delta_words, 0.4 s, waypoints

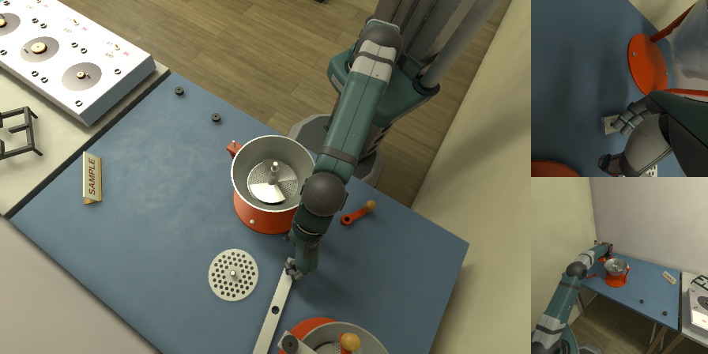R 78 697 136, -35 91 23, 19 31 -93, 42, tips 15 18 124, 21 75 125, 4 76 125. Camera 741, 3 90 43, 100 -3 0

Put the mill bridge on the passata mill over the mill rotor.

R right 12 down 10 away 5 ccw 1 open 1t500500500m500500500
